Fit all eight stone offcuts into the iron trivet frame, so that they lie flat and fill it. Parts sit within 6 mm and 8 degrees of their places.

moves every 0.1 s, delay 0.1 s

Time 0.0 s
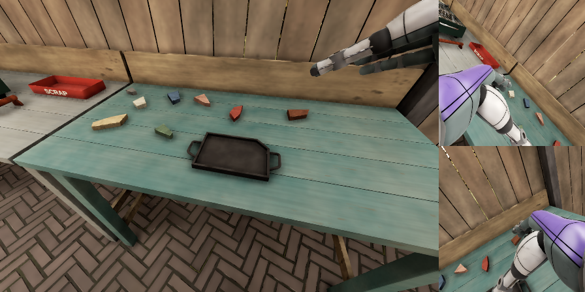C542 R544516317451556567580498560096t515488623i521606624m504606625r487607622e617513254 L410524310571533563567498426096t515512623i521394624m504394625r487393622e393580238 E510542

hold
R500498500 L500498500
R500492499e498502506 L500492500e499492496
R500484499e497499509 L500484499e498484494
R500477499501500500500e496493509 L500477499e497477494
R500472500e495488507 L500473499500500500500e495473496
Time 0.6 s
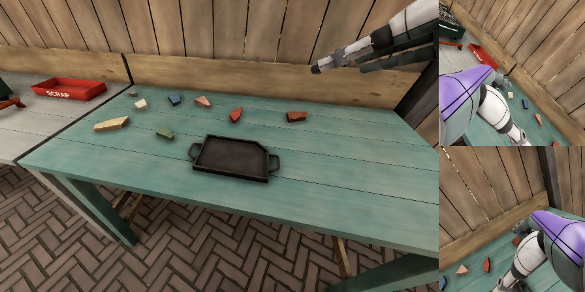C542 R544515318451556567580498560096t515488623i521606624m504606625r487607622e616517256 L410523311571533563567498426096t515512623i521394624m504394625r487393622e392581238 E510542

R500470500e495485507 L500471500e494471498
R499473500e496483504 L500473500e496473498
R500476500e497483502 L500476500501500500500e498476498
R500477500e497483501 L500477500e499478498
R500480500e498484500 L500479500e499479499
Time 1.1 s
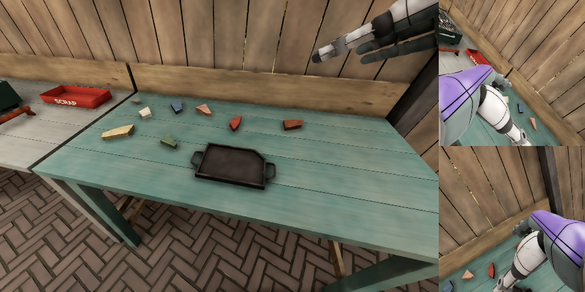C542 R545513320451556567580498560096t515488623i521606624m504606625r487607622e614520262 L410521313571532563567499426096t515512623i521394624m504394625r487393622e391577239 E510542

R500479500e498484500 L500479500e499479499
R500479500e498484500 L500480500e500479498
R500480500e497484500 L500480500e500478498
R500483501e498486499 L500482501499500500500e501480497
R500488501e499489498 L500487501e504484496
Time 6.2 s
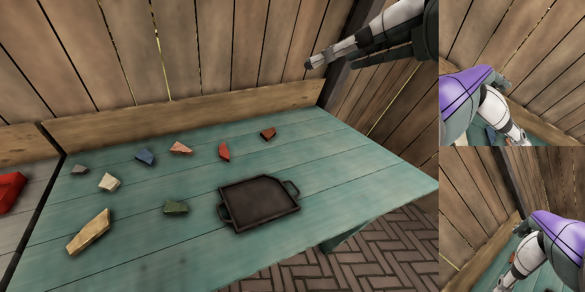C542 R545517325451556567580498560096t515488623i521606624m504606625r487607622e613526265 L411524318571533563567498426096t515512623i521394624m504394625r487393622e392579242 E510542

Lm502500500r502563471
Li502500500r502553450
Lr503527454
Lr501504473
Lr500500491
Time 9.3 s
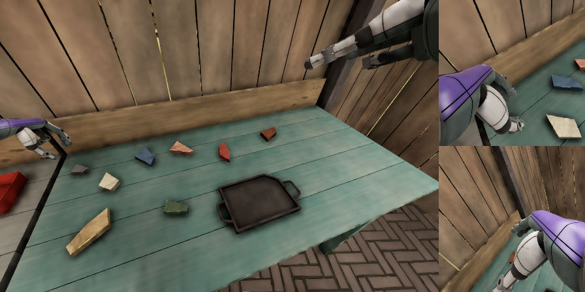C542 R545516325451556567580498560096t515488623i524605624m506606625r490540566e613526266 L379589348526597501503500400046t515483624i523422625m506422625r490460566e382558253 E510542

L485540518503511517500
L490529513503507511500
L495518507502504506500
L498507504501502503500
L500501501
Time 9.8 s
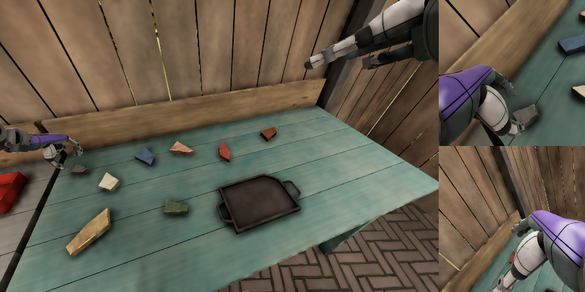C542 R545516325451556567580498560096t515488623i524605624m506606625r490540566e613526265 L371608356501600502486502401050t515486624i524421625m507421625r490460566e386561261 E510542

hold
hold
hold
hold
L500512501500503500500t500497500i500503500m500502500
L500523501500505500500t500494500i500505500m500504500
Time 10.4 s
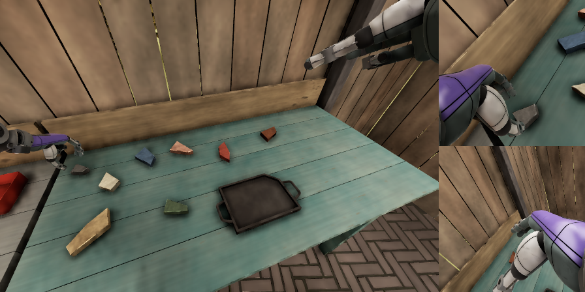C542 R545517325451556567580498560096t515488623i524605624m506606625r490540566e613526265 L371608356500600502485502401050t515486624i524421625m507421625r490460566e386561261 E510542

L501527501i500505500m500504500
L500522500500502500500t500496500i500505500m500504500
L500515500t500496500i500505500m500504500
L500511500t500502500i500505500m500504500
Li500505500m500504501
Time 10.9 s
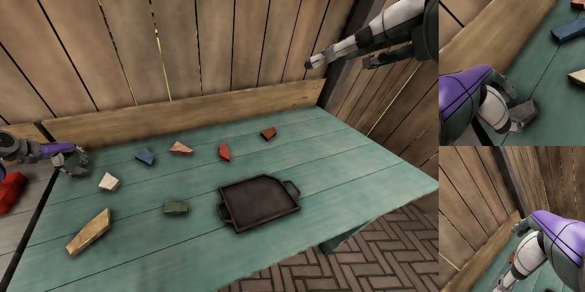C542 R545516325451556567580498560096t515488623i524605624m506606625r490540566e613526266 L371617357500600502480502402038t515481624i524428626m507426625r490460566e389566264 E510542

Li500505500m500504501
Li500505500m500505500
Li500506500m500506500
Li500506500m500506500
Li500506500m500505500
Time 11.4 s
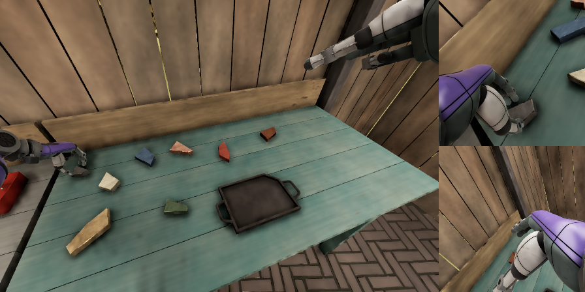C542 R545517325451556567580498560096t515488623i524605624m506606625r490540566e613526266 L371618357500600502480502402032t515482623i524436626m507434625r490460566e389566265 E510542

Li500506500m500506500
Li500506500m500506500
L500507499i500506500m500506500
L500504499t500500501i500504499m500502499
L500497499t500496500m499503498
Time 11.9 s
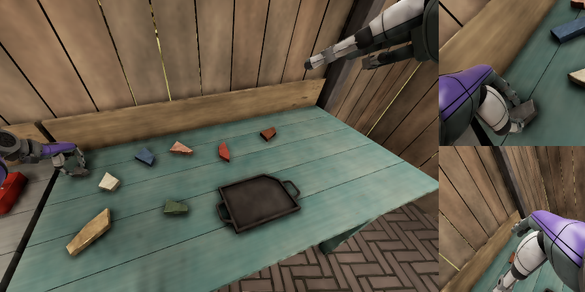C542 R545517325451556567580498560096t515488623i524605624m506606625r490540566e613526266 L371618357500600502480502402024t515482624i524445626m507442626r490460566e389566265 E510542

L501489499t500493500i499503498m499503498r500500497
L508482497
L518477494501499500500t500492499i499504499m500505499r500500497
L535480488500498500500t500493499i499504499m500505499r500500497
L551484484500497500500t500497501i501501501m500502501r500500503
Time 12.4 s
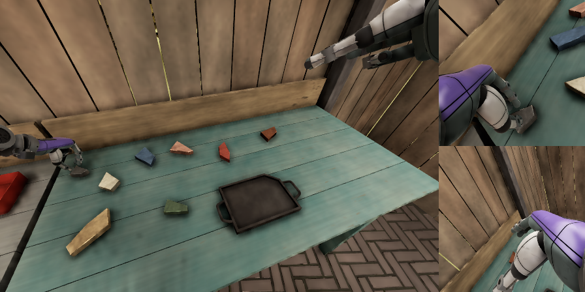C542 R545516325451556567580498560096t515488623i524605624m506606625r490540566e613526265 L376610355500600502481502402010t515473623i523450624m506447624r490460563e385562257 E510542

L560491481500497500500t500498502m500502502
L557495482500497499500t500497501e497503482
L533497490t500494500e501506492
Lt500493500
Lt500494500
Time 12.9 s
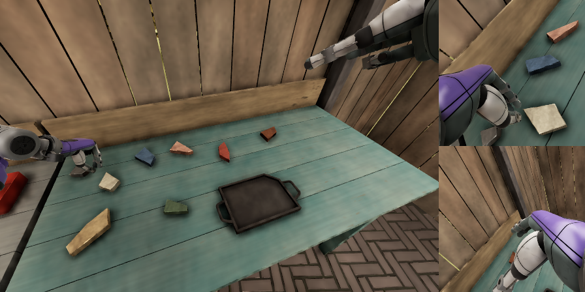C542 R545516325451556567580498560096t515488623i524605624m506606625r490540566e613526266 L399606348500600502485502401004t515468624i524450625m506450626r490460566e383562250 E510542

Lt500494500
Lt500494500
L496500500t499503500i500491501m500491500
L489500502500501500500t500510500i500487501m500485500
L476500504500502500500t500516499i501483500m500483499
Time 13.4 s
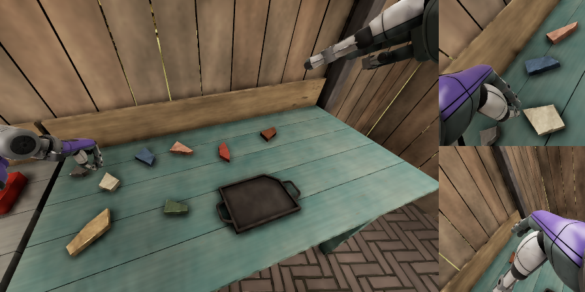C542 R545517325451556567580498560096t515488623i524605624m506606625r490540566e613526265 L398606348500600502485502401000t515461625i524448625m506448626r490460566e383562250 E510542

L460501507500504500500t500518500i500482500m500482500
L451502508500504500500t500516500i499483500m500484500
L453503508500504500500i499489500
L462505507500504501500
L474506505t500502500
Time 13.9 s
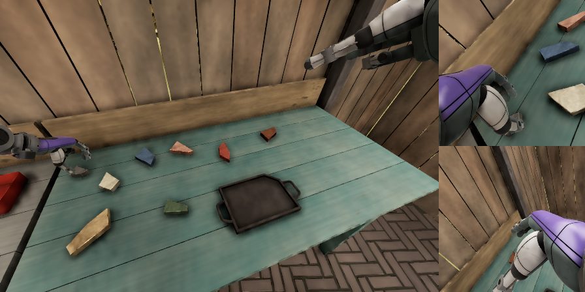C542 R545517325451556567580498560096t515488623i524605624m506606625r490540566e613526265 L380607351501600502480502402047t515484625i524422626m506422625r490460566e383560254 E510542

L486505502
hold
L499501500500500500500
hold
hold
L500500500
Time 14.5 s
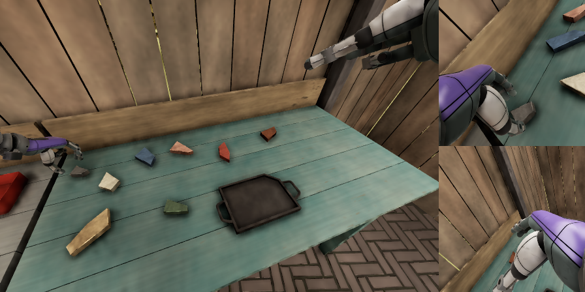C542 R545517325451556567580498560096t515488623i524605624m506606625r490540566e613526265 L372609352501600502477502403050t515486625i524421626m506421625r490460566e384561258 E510542

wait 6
L499511504t500494500i500505500m500505500
L499522508
L500526507i500506500m500505500
L501521503t500495500i500506500m500505500
L500514500t500496500i500506500m500505500
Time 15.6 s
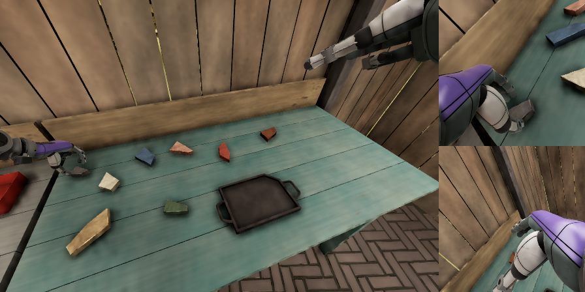C542 R545517325451556567580498560096t515488623i524605624m506606625r490540566e613526265 L372616354501600502477502403040t515481625i524426626m506425625r490460566e387564261 E510542

L500510499t500496500i500506500m500505500
Lt500501500i500507500m500505500
Li500507500m500505500
Lt500498500i500502500m500501500
Lt500492499i500501499m500501499r500500499
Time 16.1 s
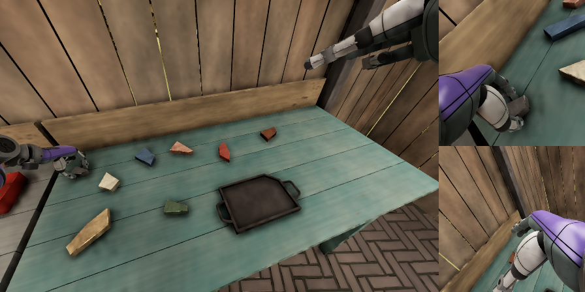C542 R545517325451556567580498560096t515488623i524605624m506606625r490540566e613526265 L372620354501600502477502403030t515479625i524435626m506433626r490460566e388566262 E510542

Lt501486497i499502498m500502498r500500497
Lt501487497i499504498
Li499506499m500505499r500500497
Li499507499m500506499r500500497
L500497500
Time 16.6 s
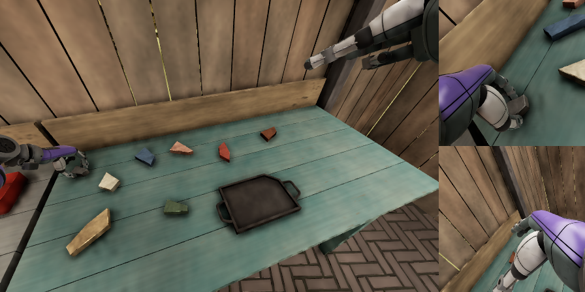C542 R545517325451556567580498560096t515488623i524605624m506606625r490540566e613526265 L372620354500600502477502403028t515475624i524434625m506431625r490460563e388566262 E510542

L500494500t501489498m500506498r500500497
L500488500t501488498
L501482500r500499497
L507478498
L518478494500499500500
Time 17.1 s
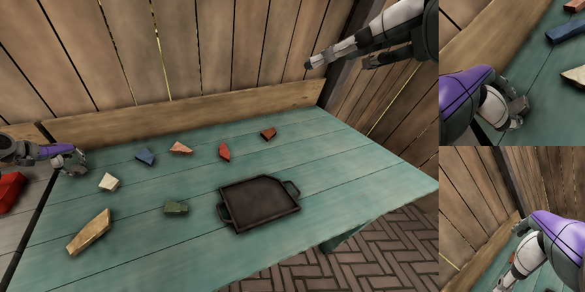C542 R545517325451556567580498560096t515488623i524605624m506606625r490540566e613526265 L372616354500600502477502403028t515476625i523435626m506432625r490459559e387564261 E510542

L535481489500498500500r500499498
L551485484500497500500
L560490482500497500500
L564494481500496499500
L563497481500496499500
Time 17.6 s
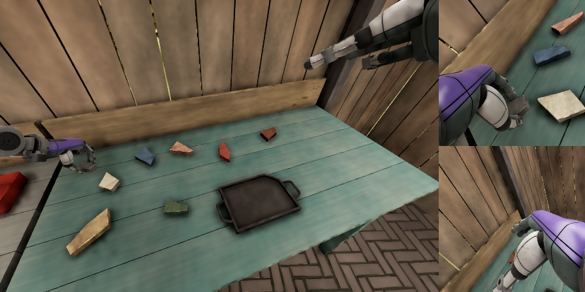C542 R545517325451556567580498560096t515488623i524605624m506606625r490540566e613526265 L392607348499600502481502402028t515476625i523435626m506432625r490458556e382560250 E510542

L563499480500496499500
L565500480500497499500e507516501
L564500481499497499500e510520507
L564500481499496499500
L563499481500496499500
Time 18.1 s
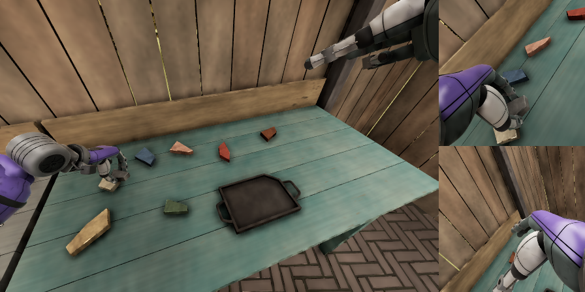C542 R545516325451556567580498560096t515488623i524605624m506606625r490540566e613526266 L424606338500600502488502401028t515476625i523435626m506432625r490458556e385566248 E510542

L564500481500496499500
L565500480500497499500
L563500481500497500500
L564500480499496500500
L564499481499496500500
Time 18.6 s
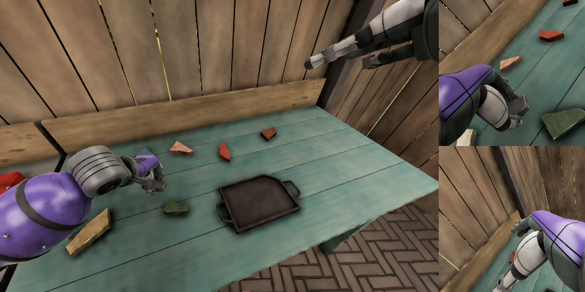C542 R545516325451556567580498560096t515488623i524605624m506606625r490540566e613526266 L457606329500600502495502400028t515476625i523435626m506432625r490458556e399582259 E510542

L564500481500497499500
L564500480500497499500
L562500480499497500500
L555500483499497500500
L547501486500497500500e557516495
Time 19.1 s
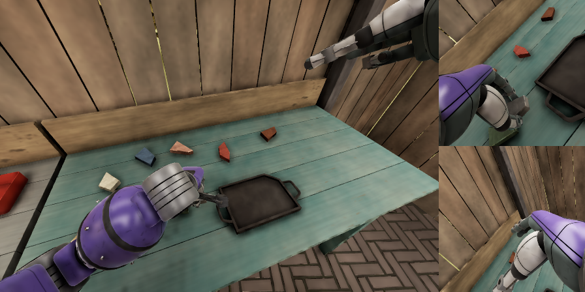C542 R545516325451556567580498560096t515488623i524605624m506606625r490540566e613526266 L490606319500600502501502400028t515476625i523435626m506432625r490458556e429597271 E510542

L540503488500498500500e562521474
L542505486500498500500e560518471
L543507486500497500500e550509479
L536508489e535503484
L523510493e519502487
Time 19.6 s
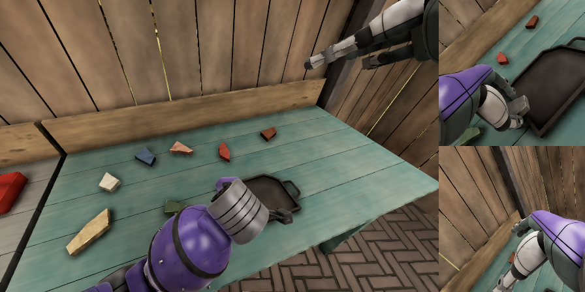C542 R545517325451556567580498560096t515488623i524605624m506606625r490540566e613526266 L513608312500600501506501400028t515476625i523435626m506432625r490458556e459605264 E510542

L511508496
L503504499
hold
L500500500500499500500
hold
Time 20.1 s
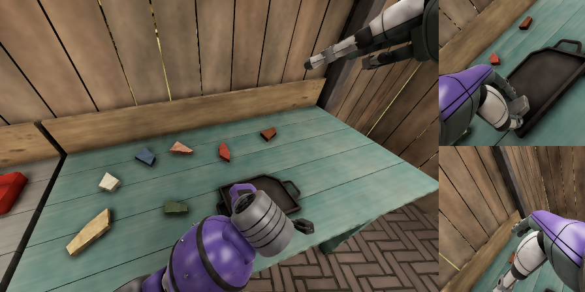C542 R545517325451556567580498560096t515488623i524605624m506606625r490540566e613526265 L520611310500600502507502400028t515476625i523435626m506432625r490458556e464606260 E510542

hold
L500502501
L500505501
L500508501
L500509500
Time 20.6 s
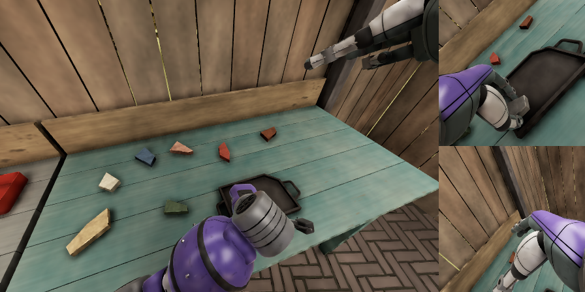C542 R545517325451556567580498560096t515488623i524605624m506606625r490540566e613526265 L520612310500600502508502400028t515476625i523435626m506432625r490458556e464606260 E510542

L501510500
L500509499500499500500
L499507498
L499503498
L499501498
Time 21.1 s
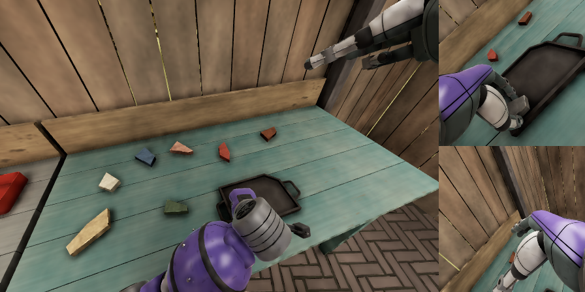C542 R545517325451556567580498560096t515488623i524605624m506606625r490540566e613526265 L520617310500600502509502400028t515476625i523435626m506432625r490458556e462607257 E510542

L499501498
hold
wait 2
L500501500t501494499i500503499m500503499
Lt500499500i500501500m500501500
L500501500t500501500i500499500m500499500
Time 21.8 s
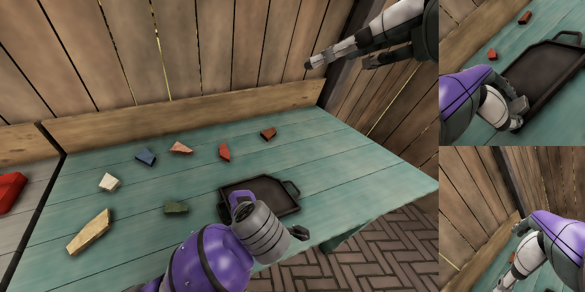C542 R545517325451556567580498560096t515488623i524605624m506606625r490540566e613526265 L519617309500600502509502400028t515476625i523435626m506432625r490458556e462607257 E510542

Lt500502500i500498500m500498500
Lt500503500i500498500m500498500
Lt500504500i500497500m500497500
L500497500t500510500i500490500m500492500r500501504
L500493500t500515500i500485500m500488500r500502506
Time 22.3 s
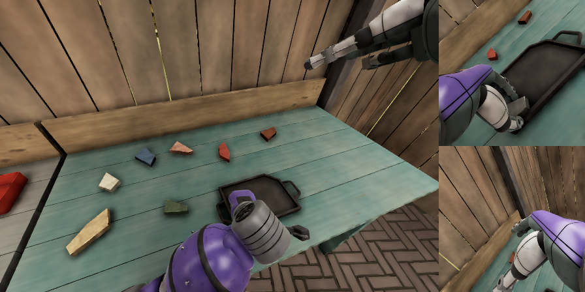C542 R545517325451556567580498560096t515488623i524605624m506606625r490540566e613526265 L519617309500600501509501400033t515478625i524432626m506429626r490458556e462607257 E510542

L500485500t500515500i500483500m500485500r500502508
L500479501501500499500t500508499i500489499
L502472503502500494500r500500504
L503469506504500488500e503497507
L506468511505500484500
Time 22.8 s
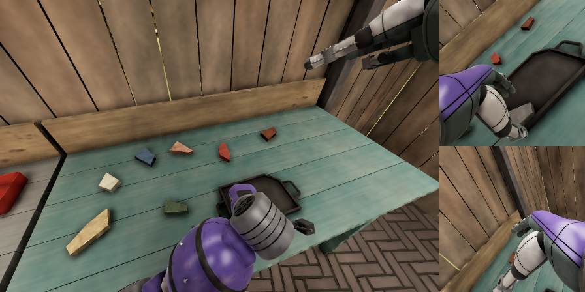C542 R545517325451556567580498560096t515488623i524605624m506606625r490540566e613526265 L520609310503600503509503400067t515494624i524413625m507412626r490460565e464606259 E510542

L509472516506500483500
L512478518506500484500
L511486517505500486500t500500501e496498506
L508492512503500490500e492498509
L505496507502500495500e492498509
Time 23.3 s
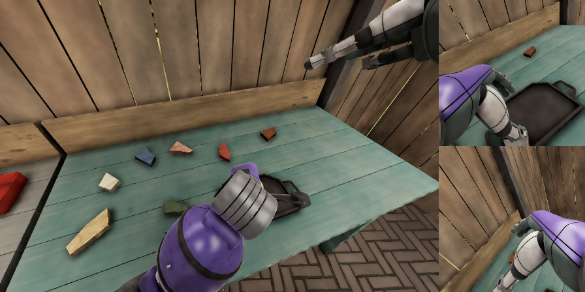C542 R545517325451556567580498560096t515488623i524605624m506606625r490540566e613526265 L525596318530595512510509401067t515494624i524412625m507412626r490460566e465605262 E510542

L502499503501500498500
L501500501
hold
L500500500
Le497499503
Le486494518
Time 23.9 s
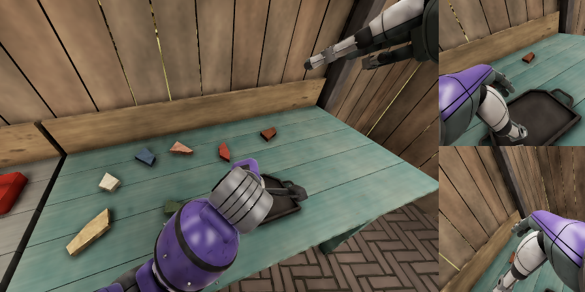C542 R545517325451556567580498560096t515488623i524605624m506606625r490540566e613526265 L527595320535593514511511401067t515494625i524412625m507412626r490460566e463604264 E510542

L500500500e475487534
Le470481542
Le471475543
Le475472540
L500499500e478469538
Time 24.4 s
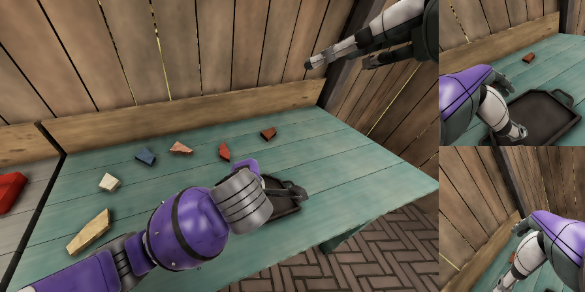C542 R545517325451556567580498560096t515488623i524605624m506606625r490540566e613526265 L527595319534593514511511401067t515494625i524412625m507412626r490460566e452597279 E510542

Le480465537
Le483462535
Le486461532
Le489459529
L501500500500501499500e492456527
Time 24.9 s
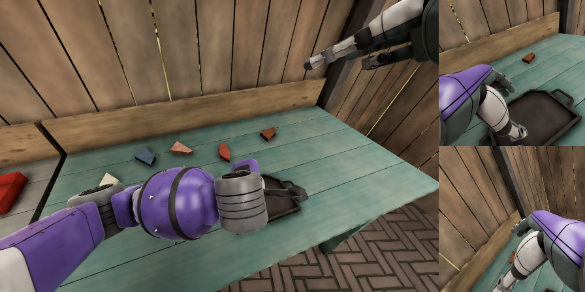C542 R545517325451556567580498560096t515488623i524605624m506606625r490540566e613526265 L527595319534593514511511401067t515494625i524412625m507412626r490460566e442579298 E510542

Le495455525
Le499454522
Le503451519
Le505450516
Le508451513
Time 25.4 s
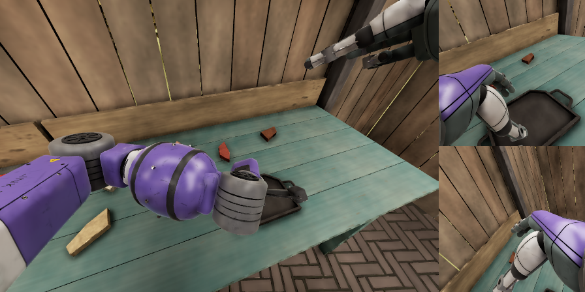C542 R545516325451556567580498560096t515488623i524605624m506606625r490540566e613526265 L527595319535593514511511401067t515494625i524412625m507412626r490460566e441556310 E510542

Le506465508
L500499500
hold
hold
hold
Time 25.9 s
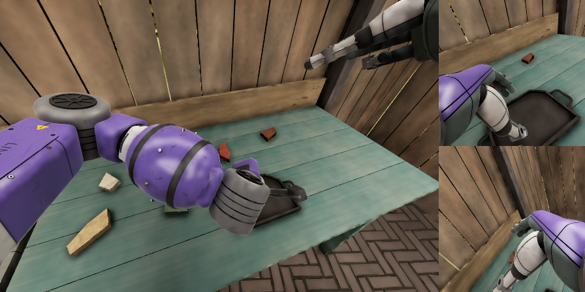C542 R545517325451556567580498560096t515488623i524605624m506606625r490540566e613526265 L527595320535593514510511401067t515494625i524412625m507412626r490460566e443542313 E510542

E504512
E511535
E519560
E522571
E518559
hold
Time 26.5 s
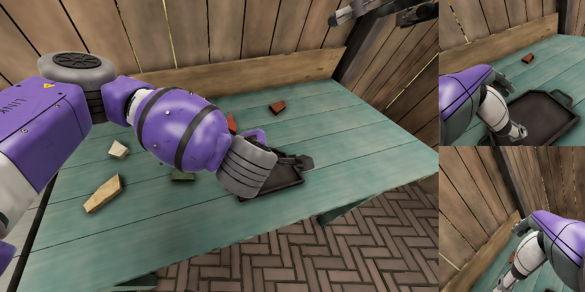C553 R551514324455556569583498556096t515488623i524605624m506606625r490540566e615523261 L532592320536593512505511401067t515494625i524412625m507412626r490460566e447539319 E513553

hold
hold
hold
hold
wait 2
B502498502
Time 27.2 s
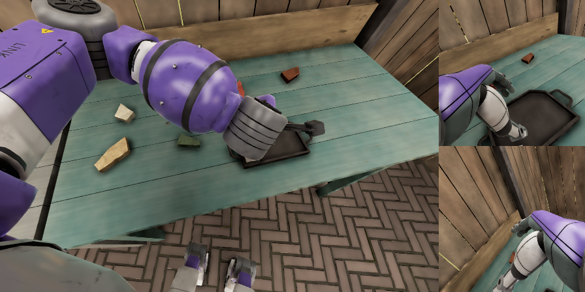C560 R554512324458556571585498552096t515488623i524605624m506606625r490540566e616522259 L535590321536593510501511401067t515494625i524412625m507412626r490460566e450537323 E515560

B508492509
B515485518
B523478526
B529472531
B533468536
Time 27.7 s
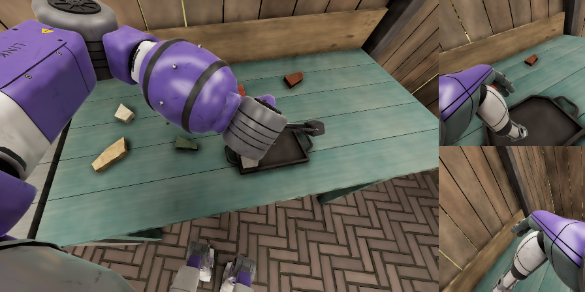C560 R554512324458556571585498552096t515488623i524605624m506606625r490540566e615522257 L535590321536593511501511401067t515494625i524412625m507412626r490460566e450537322 E515560

B536466539
B535468538
B533470537
B528474532
B522479525
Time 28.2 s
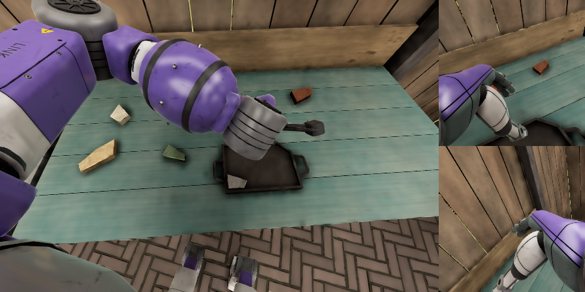C560 R554512324458556571585498552096t515488623i524605624m506606625r490540566e614522256 L535590321536593510501511401067t515494625i524412625m507412626r490460566e450537322 E515560

B514486516
B506494507
hold
hold
hold
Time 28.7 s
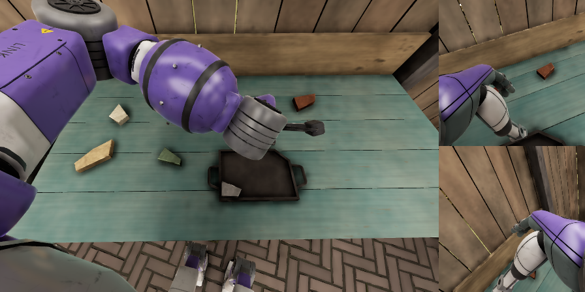C560 R554512324458556571585498552096t515488623i524605624m506606625r490540566e616522259 L535590321536593510501511401067t515494625i524412625m507412626r490460566e451537323 E515560

hold
hold
hold
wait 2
R498502501499499501500
R494505501498497501500
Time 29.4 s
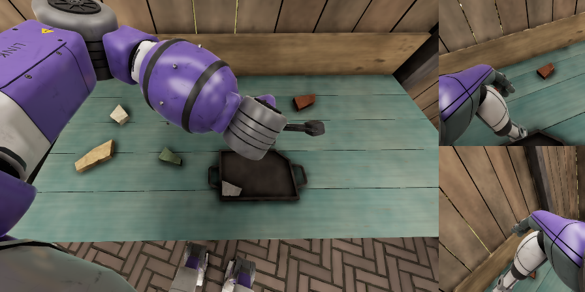C560 R554512324458556571585498552096t515488623i524605624m506606625r490540566e616522259 L535590321536593510501511401067t515494625i524412625m507412626r490460566e451537323 E515560

R490509502496494503500
R485512502495492504500e501502499
R481515502493490506500e501502499
R476518500491488508500e500505501
R472521499490485510500e499508501
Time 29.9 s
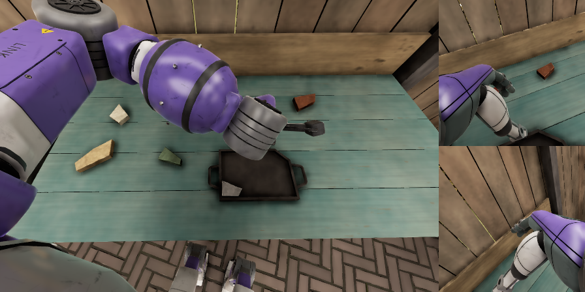C560 R547517325447559561579507561096t515488623i524605624m506606625r490540566e616523259 L535590321536593510501511401067t515494625i524412625m507412626r490460566e450537323 E515560

R468521497489484513500e500508500
R465520494488483516500e501508499
R461518490486482520500e500510500
R460514488485482523500e500512500
R461507487485483527500e500512499
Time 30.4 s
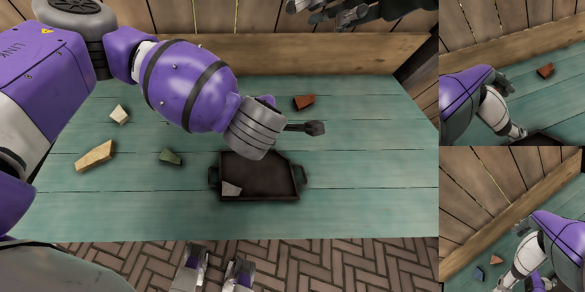C560 R529527321419551530553539576096t515488623i524605624m506606625r490540566e615527260 L535590321536593510501511401067t515494625i524412625m507412626r490460566e451537323 E515560

R462501487484485530500e501513499
R466493489483488533500e500514500
R470484493482490538500e499515500
R478476501479494542500e499515499
R487469511476498545500e497514501
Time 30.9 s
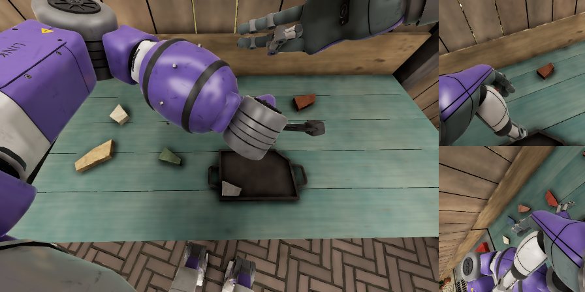C560 R509524314400504499502575566096t515488623i524605624m506606625r490540566e615534260 L535590321536593510501511401067t515494625i524412625m507412626r490460566e451537323 E515560

R496465521473502545500e496512504
R503467529471504541500e495511507
R509470536469505539500e492509510
R515475543467507538500e492507510
R520484551464509537500e491507511
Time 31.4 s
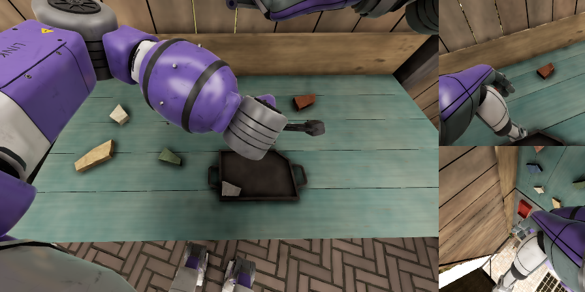C560 R508505326425437517442577528096t515488623i524605624m506606625r490540566e612539263 L535590321536593511501511401067t515494625i524412625m507412626r490460566e451537323 E515560

R524495556463510535500e491507511
R527508558462512534500
R528523557461513531500
R527535554459513529500e491506510
R525545548459513526500e491505510
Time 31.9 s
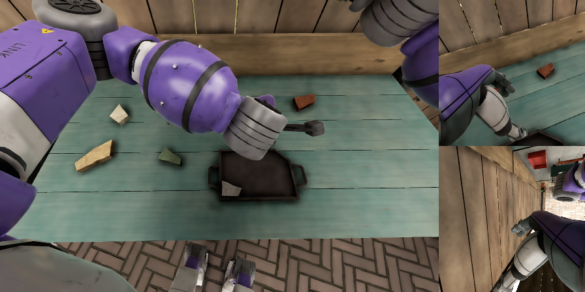C560 R524507359481441578406533503096t515488623i524605624m506606625r490540566e606544270 L535591321536593510501511401067t515494625i524412625m507412626r490460566e451537323 E515560

R521558542457513524500e490506510
R517563532458512521500e490505509
R512568523458511519500e490505509
R507570512459510517500e490505508
R502571502458510515500e490505508
